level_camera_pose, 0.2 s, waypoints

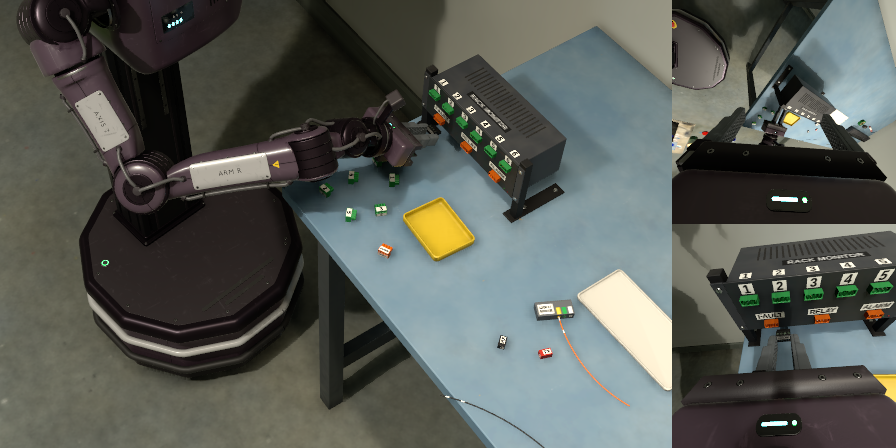R 168 1516 1331, 72 50 48, 55 0 -83, 19. L 173 1247 1587, 14 91 -39, 89 -29 -34, 110. Camera 2387, 0 80 60, 100 0 0
R542879583572550548555500417019 L543812647514591461589471466110

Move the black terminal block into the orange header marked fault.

R541879588572550548555500417000 L543812647515591461590471466110
